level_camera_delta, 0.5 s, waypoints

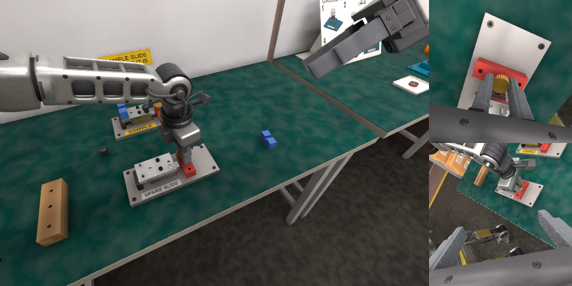R 145 133 282, -74 67 -1, 31 36 88, 110. L -80 410 344, 0 100 0, 57 0 -82, 23. Base. Camera 1286, 0 73 69, 100 0 0

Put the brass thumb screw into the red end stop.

R500500500 L500500500500631500477 B500500500
